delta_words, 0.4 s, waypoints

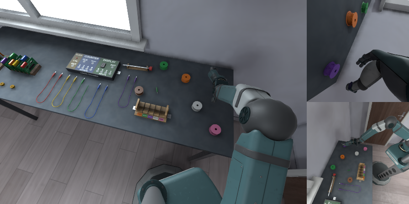R 399 682 526, 73 50 47, -55 0 84, 68, tips 15 5 125, 21 88 126, 4 88 125. Base. Head 72 63. Camera 789, 0 89 45, 100 0 0

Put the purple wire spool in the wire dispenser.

R right 4 down 55 away 3 open 1t500500500i500500500m500500500 B500500500 E500500
